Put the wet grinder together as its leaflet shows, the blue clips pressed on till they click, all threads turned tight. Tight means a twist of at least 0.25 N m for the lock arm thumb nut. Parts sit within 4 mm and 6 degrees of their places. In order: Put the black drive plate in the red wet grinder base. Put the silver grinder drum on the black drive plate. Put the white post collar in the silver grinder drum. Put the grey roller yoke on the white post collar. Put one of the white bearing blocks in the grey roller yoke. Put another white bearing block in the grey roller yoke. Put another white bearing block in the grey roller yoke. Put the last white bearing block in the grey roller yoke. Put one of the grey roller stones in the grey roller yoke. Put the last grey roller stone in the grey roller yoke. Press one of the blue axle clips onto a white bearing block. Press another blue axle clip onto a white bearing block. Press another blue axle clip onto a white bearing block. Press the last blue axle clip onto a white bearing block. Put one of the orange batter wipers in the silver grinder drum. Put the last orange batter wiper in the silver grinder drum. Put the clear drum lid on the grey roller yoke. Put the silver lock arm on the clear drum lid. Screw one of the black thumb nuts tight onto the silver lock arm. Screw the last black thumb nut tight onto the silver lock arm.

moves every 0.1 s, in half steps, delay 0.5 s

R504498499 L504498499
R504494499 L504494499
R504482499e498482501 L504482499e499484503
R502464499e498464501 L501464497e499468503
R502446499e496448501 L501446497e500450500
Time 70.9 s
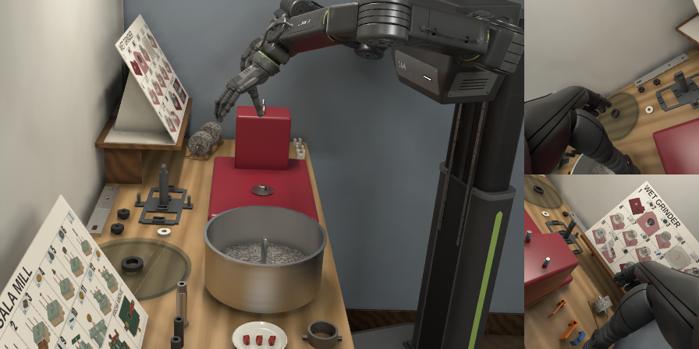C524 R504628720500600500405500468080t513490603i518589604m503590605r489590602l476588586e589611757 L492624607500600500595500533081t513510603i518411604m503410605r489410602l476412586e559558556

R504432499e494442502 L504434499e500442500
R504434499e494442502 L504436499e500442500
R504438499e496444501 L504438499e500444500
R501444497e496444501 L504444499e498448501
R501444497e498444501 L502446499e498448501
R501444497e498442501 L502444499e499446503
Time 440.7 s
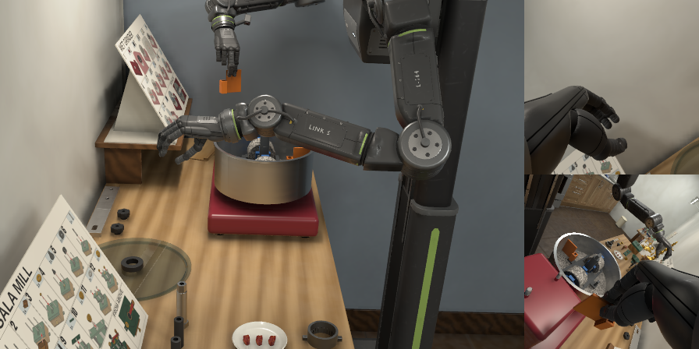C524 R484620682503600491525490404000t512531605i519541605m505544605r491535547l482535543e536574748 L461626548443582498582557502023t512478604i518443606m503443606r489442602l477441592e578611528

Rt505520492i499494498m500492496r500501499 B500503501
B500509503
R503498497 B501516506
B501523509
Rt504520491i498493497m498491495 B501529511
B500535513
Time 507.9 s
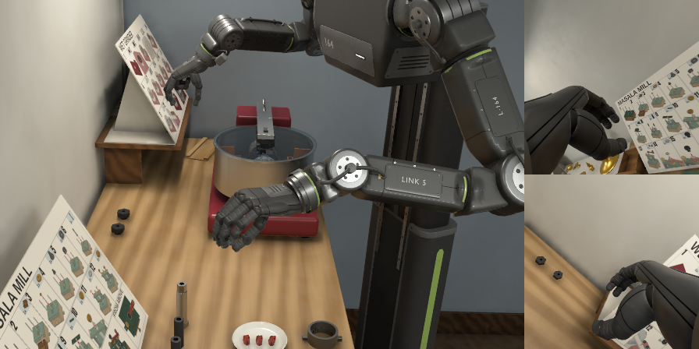C524 R455633647498600501400498497044t512511605i520568605m505568605r491534555l482533550e541595692 L493626465448582475574558535023t512478604i518443606m503443606r489442602l477441592e607611494

R433604448498494501500
R433604448498494501500
R435604447498494501500
R435604447498494501500
R436602449498494501500
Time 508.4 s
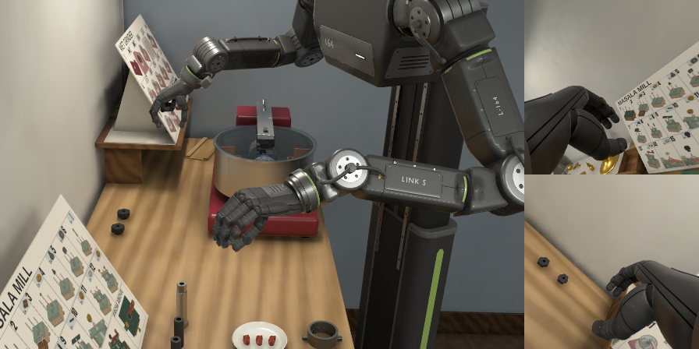C524 R445648640499600501400499494044t512511605i520568605m505568605r491534555l482533550e530603686 L493626465448582475574557535023t512478604i518443606m503443606r489442602l477441592e607611494

R438598450498494501500
R444586457
R455572462500496500500
R466552473
R479536479
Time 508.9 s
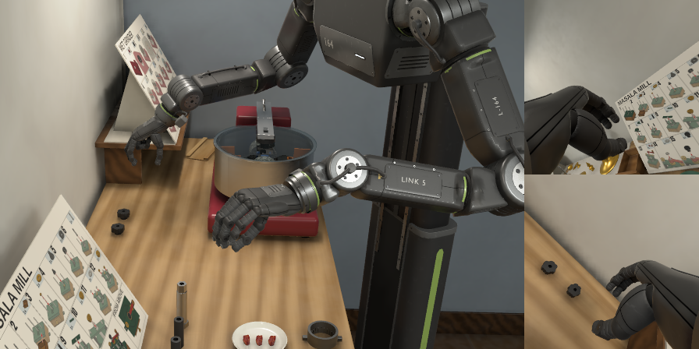C524 R431670629500600500400500490044t512511605i520568605m505568605r491534555l482533550e518614671 L493626465448582475574557535023t512478604i518443606m503443606r489442602l477441592e607611494

R488520489
hold
hold
hold
hold
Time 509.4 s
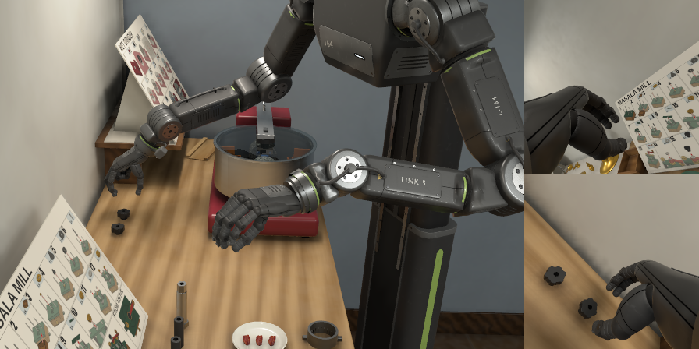C524 R422685622501600500401501488044t512511605i520568605m505568605r491534555l482533550e508618658 L493626465448582475574557535023t512478604i518443606m503443606r489442602l477441592e607611495

hold
hold
R501498502
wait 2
R499510503500506500500
R499524503498512501500t500503500i500497500m500498500
R499542503498514501500t500504500i500498500m500499500
R501552502t501509499i500496500m500496500r500500498l500501499
R500548500t500504500i500496500m500496500r500500501l500500501
R503538501t500504500i500496500m500496500r500500501
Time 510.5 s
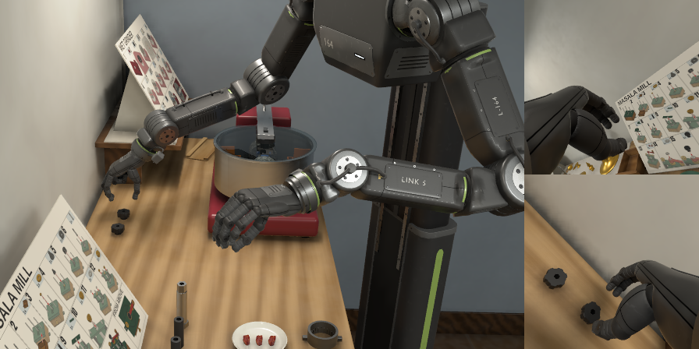C524 R421686621500600500401500488044t512511605i520568605m505568605r491534555l482533550e508618656 L493626465448582475574557535023t512478604i518443606m503443606r489442602l477441592e607611494

R502522499t499503500i500496500m500496500l500500501
Rt500498500i500496500m500496500
R501504502i500496500m500496500
Ri500501500m500496500
Rm500496500
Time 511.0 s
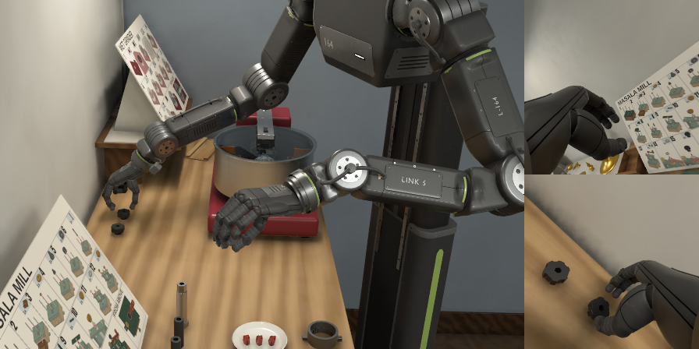C524 R421695622500600499400500494033t513518604i520563605m505563605r492534555l482533550e506620650 L493626465448582475574557535023t512478604i518443606m503443606r489442602l477441592e607611494

Rm500496500
Rm500496500
Rt500503500m501500500
Rt500508499i500497500m500499499r500500498l500500498
Rl501500498
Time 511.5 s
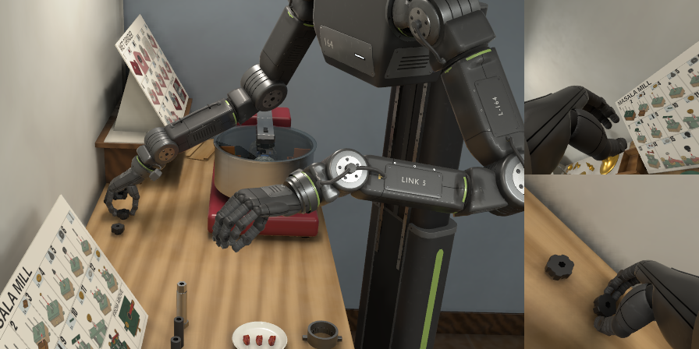C524 R421697621500600499400500494030t513516604i520560605m505558605r491534556l482533550e506620649 L493626465448582475574557535023t512478604i518443606m503443606r489442602l477441592e607611495

Rm500497499r500500497
Ri500498500m500495499l501500498
Rt500505499m500494498r500500498
Rt500507499i500497499m500493498r500500498l500500498
Rt500508499r500500498l500500498
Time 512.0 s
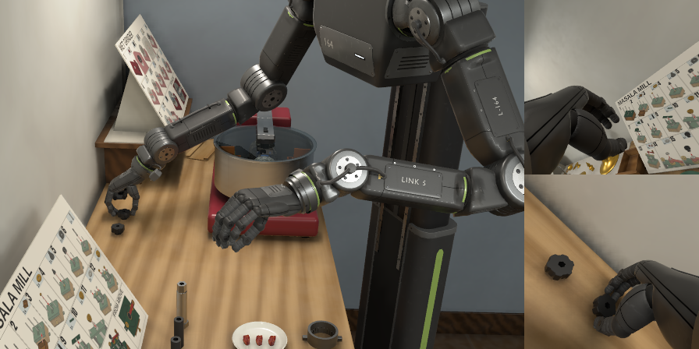C524 R421697622500600499400500494028t513518604i520560605m505557605r492534555l482533549e506620649 L493626465448582475574557535023t512478604i518443606m503443606r489442602l477441592e607611494

Rt500509498r500500498
R503494501t500510498i500497500m499493498r500500498l500501498
R504476501501500502500t500511498r500500498
R509454503499500503500r500501498l500501498
R520426510497500509500i499497499
R534404516492500515500t500511498r500501499
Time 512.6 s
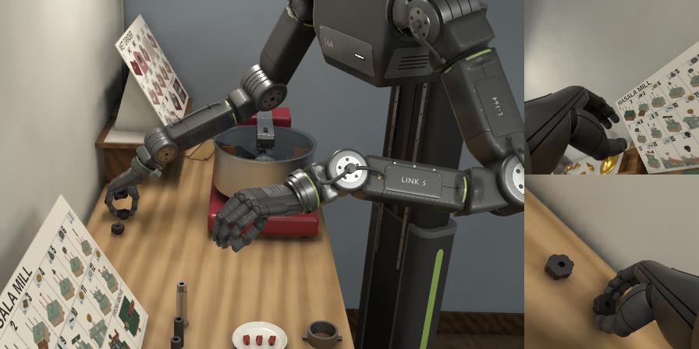C524 R421697622500600499400500494026t513518604i520558605m506556605r492533551l482533546e506620649 L493626465448582475574557535023t512478604i518443606m503443606r489442602l477441592e607611494

R545388522490500520500t500512497i499496499m500492497r500501499l500501499
R551380524488500523500t500513497e580482580
R553378523487500525500i500495499r500501499e578476576
R553380523487500525500m500491497
R553380523487500525500
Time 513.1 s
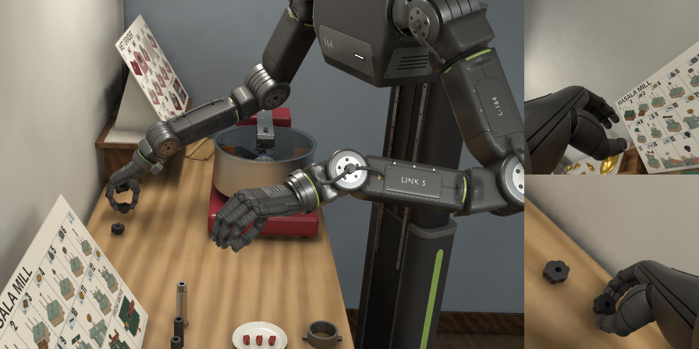C524 R423687623496600498400496495025t513519604i520558605m505556605r492534548l482534544e512620656 L493626465448582475574557535023t512478604i518443606m503443606r489442602l477441592e607611495

R553380523489498524500
R551382524489498524500
R549386522489500524500
R544400520490500520500
R537416518491500518500
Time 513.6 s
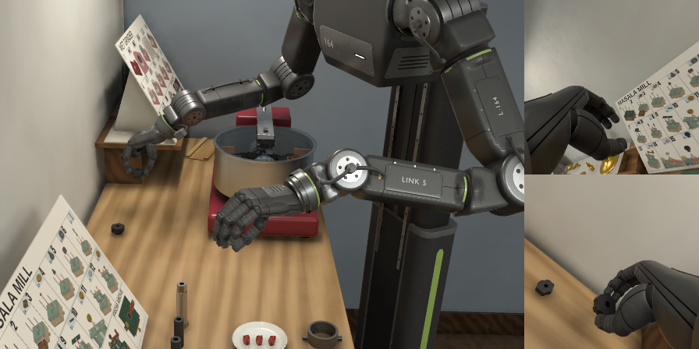C524 R432665627481598491402480496025t513519604i520558605m505556605r492535547l482535543e529615671 L493626465448582475574558535023t512478604i518443606m503443606r489442602l477441592e607611494

R527438513493500513500
R519458509495500510500
R510476505
hold
hold
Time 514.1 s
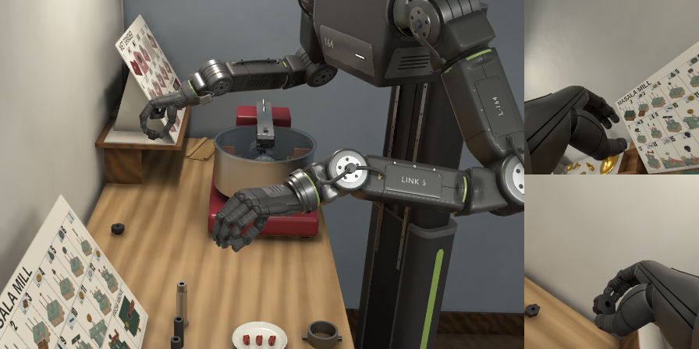C524 R442640631464592483407464498025t513519604i520558605m505556605r492535547l482535543e543609679 L493626465448582475574558535023t512478604i518443606m503443606r489442602l477441592e607611494

hold
hold
B500500498
B500499490
B500497479
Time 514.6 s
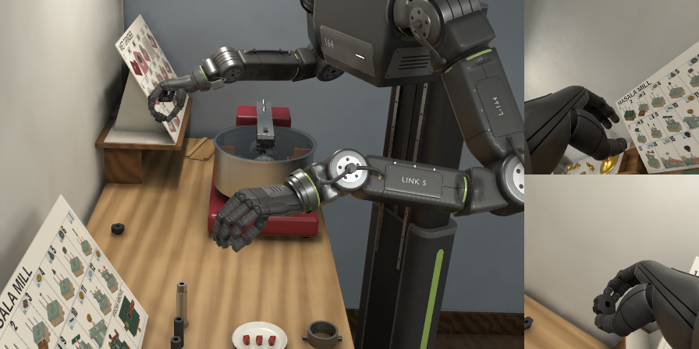C524 R444635632461590481409460498025t513519604i520558605m505556605r492535547l482535543e547607680 L493626465448582475574558535023t512478604i518443606m503443606r489442602l477441592e607611494

B499496468
B499495458
B499494448
B499492439
B499492432
B499491427
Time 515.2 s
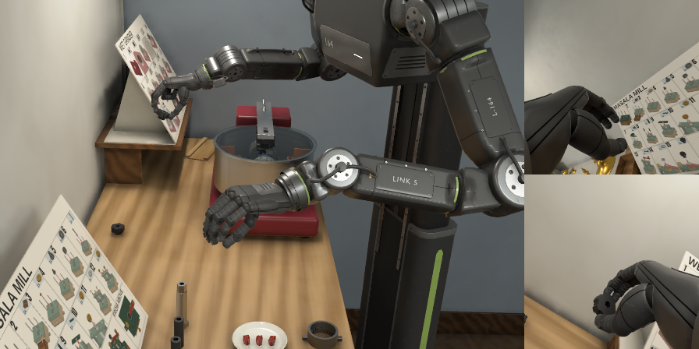C524 R447635642459590484409460505025t513519604i520558605m505556605r492535547l482535543e552607682 L484626472447582479576557530023t512478604i518443606m503443606r489442602l477441592e601611494

B499491423
B498490420
B498490419
B498490420
B499491422
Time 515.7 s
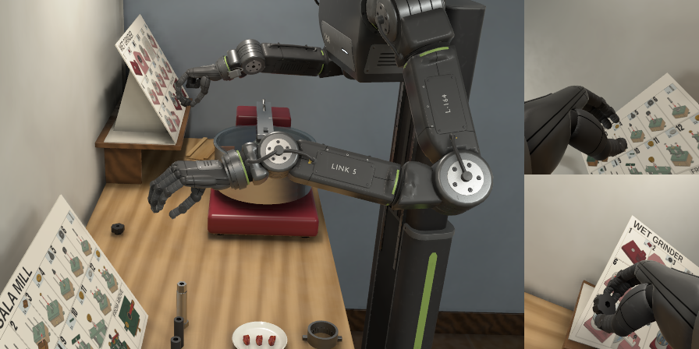C524 R460635672457590493412460524025t513519604i520558605m505556605r492535547l482535543e572607688 L460626498443582490581557513023t512478604i518443606m503443606r489442602l477441592e578611493

B499491426
R501498497 B499492431
B498493438
B499493446
B499494456
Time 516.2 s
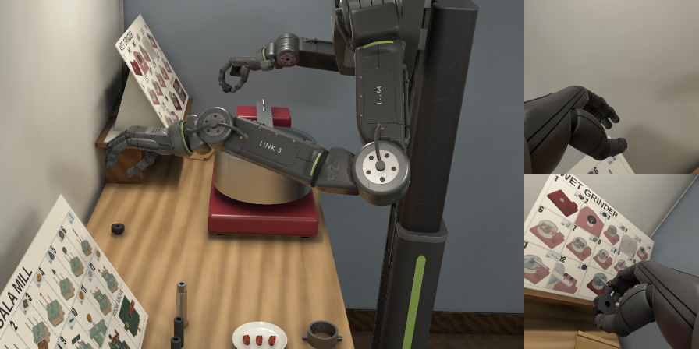C524 R488635706456590506423460549025t513519604i520558605m505556605r492535547l482535543e600607689 L437626540443582507581557489023t512478604i518443606m503443606r489442602l477441592e548611501

B500496466
B500498477
B500499488
hold
hold
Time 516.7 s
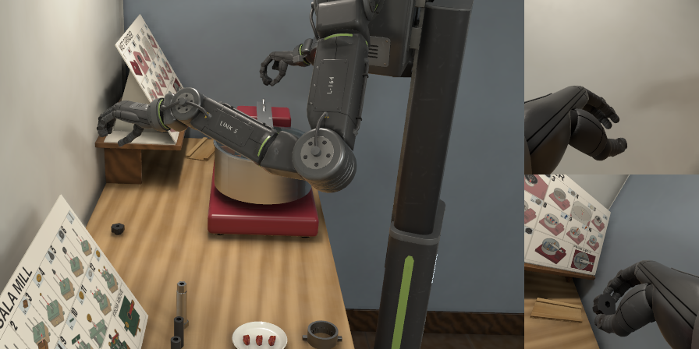C524 R516635726459590515436460565025t513519604i520558605m505556605r492535547l482535543e620607685 L429626576446582520576557471023t512478604i518443606m503443606r489442602l477441592e529611512

hold
hold
hold
R497498490501492496500
R493498477500484492500
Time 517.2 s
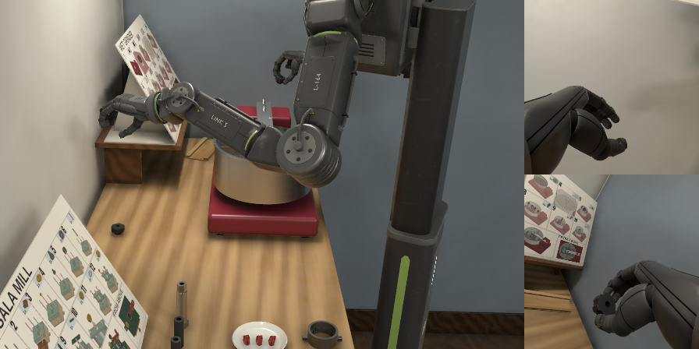C524 R520635728459590517438459567025t513519604i520558605m505556605r492535547l482535543e624607683 L428626580447582522575558468023t512478604i518443606m503443606r489442602l477441592e525611515

R487496464500474487500
R483496453501468483500
R479494448502462480500
R478494442502458479500
R478494442499458477500
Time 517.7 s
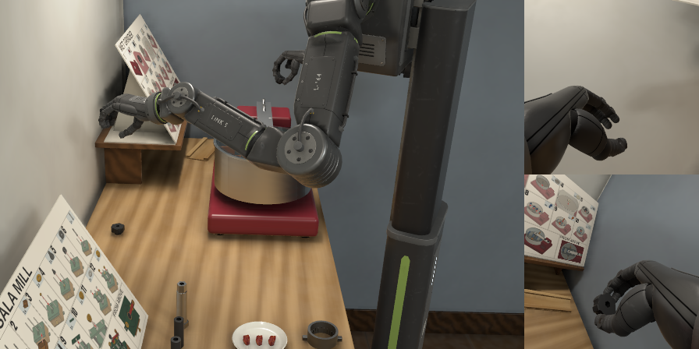C524 R519634727461591516435461565025t513519604i520558605m505556605r492535547l482535543e624606685 L428626580447582522575558468023t512478604i518443606m503443606r489442602l477441592e525611515

R477494440499456477500
R477496440499456477500
R477496440501456477500
R477494440501458477500
R477494440501458477500t499513497i499496499m500491496r499501500
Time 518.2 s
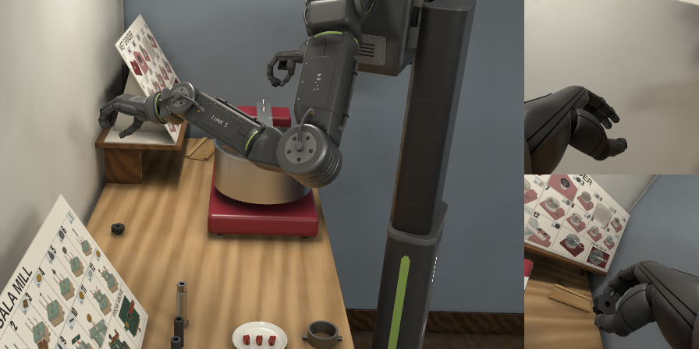C524 R515634716470595508416470545025t513519604i520558605m505556605r492535547l482535543e623598699 L428626580447582522575558468023t512478604i518443606m503443606r489442602l477441592e525611515

R478494442500458479500
R481494445500460479500
R483494451500464481500
R484494457499468484500
R488494468499476490500
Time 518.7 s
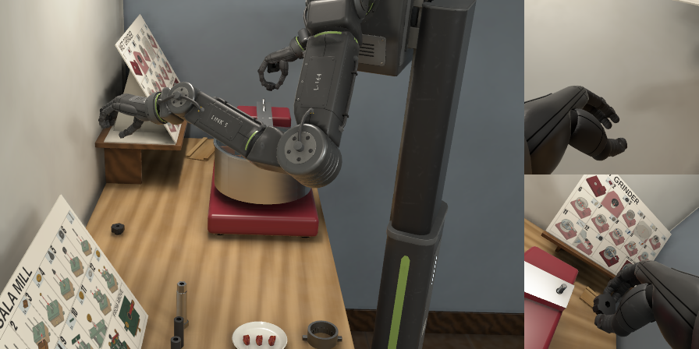C524 R510633704485599502403485518025t513519604i520558605m505556605r492536547l482535543e613590715 L428626581447582522575557468023t512478604i518443606m503443606r489442602l477441592e525611515

R493496477500484492500
R498498486499490496500
R500498492
hold
hold
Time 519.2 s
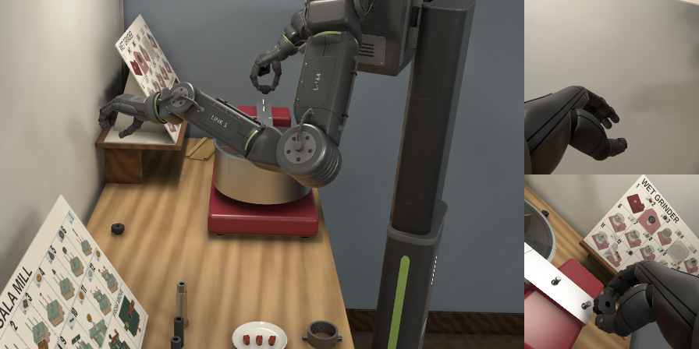C524 R506633694498600500400498492025t513519604i520558605m506556605r491536547l482535543e601588722 L428626580447582522575557468023t512478604i518443606m503443606r489442602l477441592e525611515

hold
R502500499
R502506499500498500500
R501510497500496500500
R501514497501494502500
R501514497
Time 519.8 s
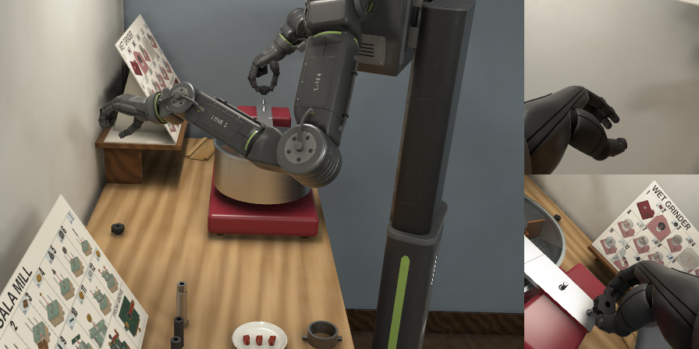C524 R506633692500600499401500489025t513519604i520558605m506556605r491536547l482535543e599589722 L428626580447582522575557468023t512478604i518443606m503443606r489442602l477441592e525611515

R502514499
R502514499
R502514499
R502514499
R502514499
R502514499
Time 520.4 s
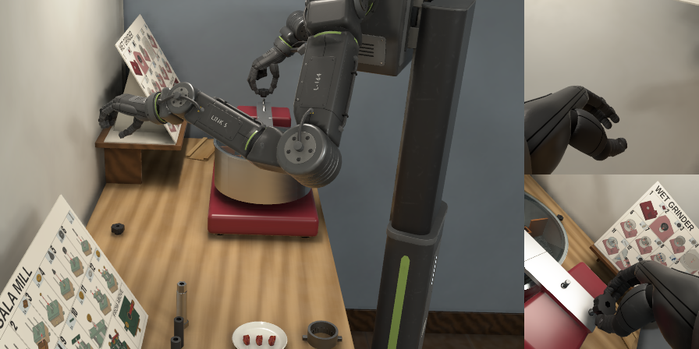C524 R506635692499600500401499486025t513519604i520558605m506556605r491536547l482535543e600590722 L428626580447582522575557468023t512478604i518443606m503443606r489442602l477441592e525611515

R502512499t501513497m499490496
hold
R502498499
hold
hold
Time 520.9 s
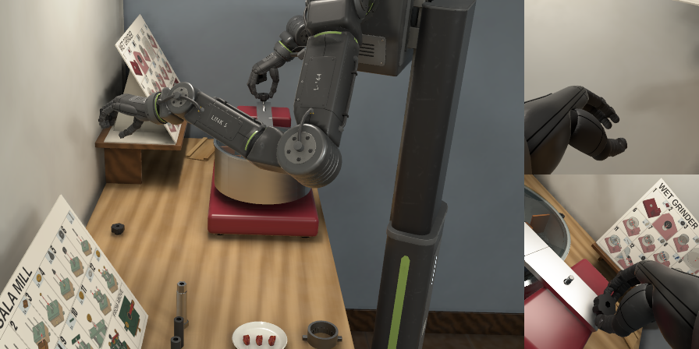C524 R506638692499600500401499486025t513519604i520557605m506555605r491536547l482535543e600591721 L428626580447582522575557468023t512478604i518443606m503443606r489442602l477441592e525611515

hold
hold
hold
R500500500500524500500t501517496i500495499m500490496
R502500499500548500500t502528491i499490498m500485493l500500501
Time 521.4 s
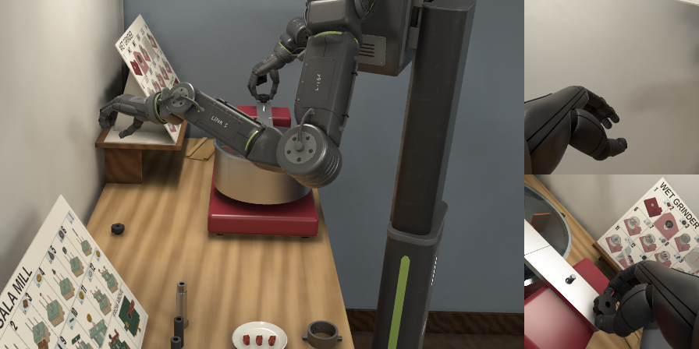C524 R506638692499600500401499486025t513519604i520557605m505555605r491536547l482535543e600591721 L428626580447582522575557468023t512478604i518443606m503443606r489442602l477441592e525611515

R502498499501566497500t503534486i498487496m499482491
R501498497502572499500t504534486i498487496
R501498497502574499500t505535486i498486496m499480491l501500500
R501498497502572499500t503527491i499489497m501485494l500500499e475554455
R501498497500552500500t501510498i500496499m502495498l500500499e476526482
R499500498500520500500t500499500i500501500m501501500l499500500
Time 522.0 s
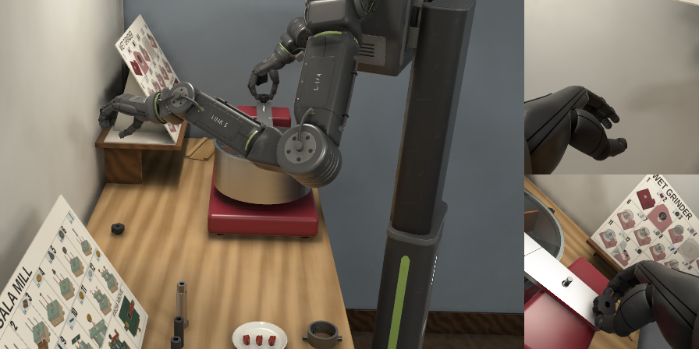C524 R506638692500600500400500506023t512519604i520556605m505555605r491536547l481535543e601596717 L428626580447582522575557468023t512478604i518443606m503443606r489442602l477441592e525611515

R501500497500462500500t501499500m501502500l500500501
R501500497500410500500t501499500i500502500m500502500
R504500499499374498500t501499500i500503500m500503500
R504500501497360499500t500497500i500504500m500504500
R503496503498358501500m500504499
